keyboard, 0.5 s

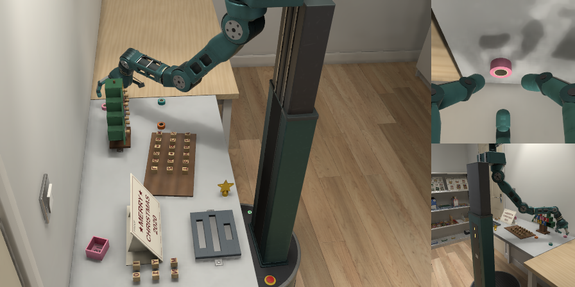R -399 1171 1661, -56 82 -12, -21 -29 -93, 50, tips 0 -33 153, 29 17 152, -28 16 152. Base. Camera 1228, 3 64 76, 100 -4 0

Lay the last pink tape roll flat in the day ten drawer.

> a5 f10 w1
